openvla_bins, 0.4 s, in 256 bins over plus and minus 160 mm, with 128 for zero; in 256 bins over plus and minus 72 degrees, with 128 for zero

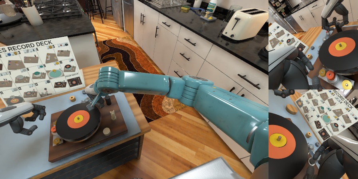R -171 64 542, -2 69 73, -76 -48 43, 10, tips 18 29 106, 18 65 107, 6 43 75. L -351 128 439, 13 67 73, -14 74 -66, 10, tips 17 -29 106, 18 -65 107, 6 -43 74. Base. Head -18 49. Camera 561, 0 -66 -75

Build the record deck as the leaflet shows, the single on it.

125 125 131 131 126 122 26 128 128 128 128 128 128 128 128 128 116 123 119 130 142 151 26 128 128 128 128 128 128 128 128 128 128 128 128 128 128
